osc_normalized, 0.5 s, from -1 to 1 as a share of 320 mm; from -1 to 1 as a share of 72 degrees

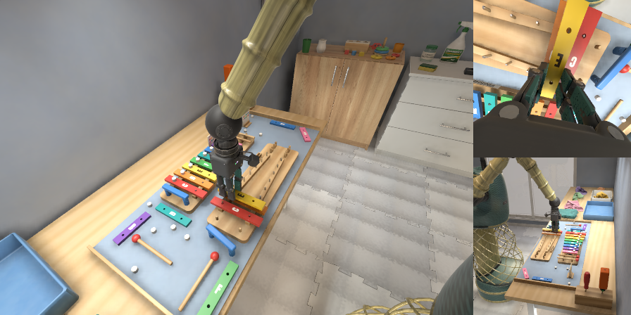R 674 -24 92, -1 0 -100, -13 99 0, 25. Base. Camera 371 293 581, 50 -58 -64, -78 -62 -5

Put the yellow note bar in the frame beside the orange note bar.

[0.005, -0.050, 0.016, 0.000, 0.000, 0.000, 0.69, 0.000, 0.000, 0.000]
